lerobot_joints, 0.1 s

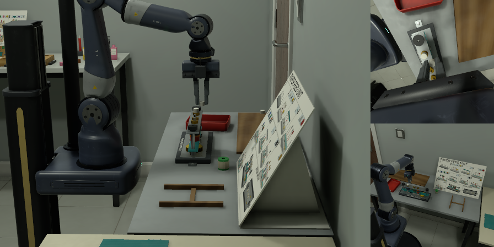R joints 9 6 96 0 78 81, 390 -51 139, 1 1 -100, 100 0 1, 16. Torso joints 340. Base. Camera 464 -1880 570, -7 96 -27, 100 6 -2
{"j1.pos": 9.2, "j2.pos": 6.0, "j3.pos": 95.8, "j4.pos": 0.5, "j5.pos": 77.5, "j6.pos": 81.0, "grip.pos": 15, "t1.pos": 340.2, "forward.pos": 0.0, "left.pos": 0.0, "turn_left.pos": 0.0}

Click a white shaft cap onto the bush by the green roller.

{"j1.pos": 14.8, "j2.pos": 5.2, "j3.pos": 97.1, "j4.pos": 0.0, "j5.pos": 77.3, "j6.pos": 75.4, "grip.pos": 0, "t1.pos": 340.2, "forward.pos": 0.2, "left.pos": -0.1, "turn_left.pos": 0.0}
